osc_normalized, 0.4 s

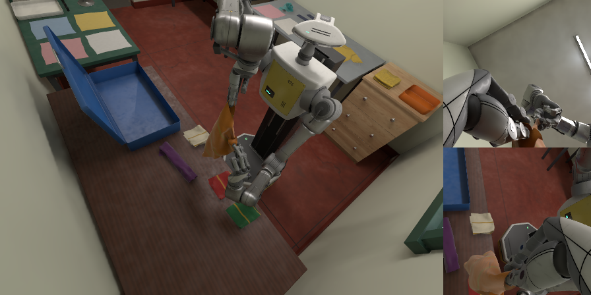R 552 82 1303, 29 30 -91, -63 -65 -42, 0, tips 17 44 135, 26 55 136, 7 52 135, -11 46 60. L 565 175 1151, -15 -81 57, -11 -56 -82, 0, tips 17 -42 136, 26 -55 136, 7 -53 137, -11 -46 60. Base. Camera 918 416 1776, -41 -36 -84, -80 58 14

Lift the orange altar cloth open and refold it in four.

[0.004, -0.001, -0.002, 0.000, -0.008, 0.386, 1.00, 0.000, 0.000, 0.000, 0.000, 0.000, 0.000, 0.000, 0.000, 0.000, 0.000, 0.000, 0.000, 0.007, 0.028, -0.001, 0.000, 0.000, 0.000, 1.00, 0.000, 0.000, 0.000, 0.000, 0.000, 0.000, 0.000, 0.000, 0.000, 0.000, 0.000, 0.000, 0.000, 0.000, 0.000]
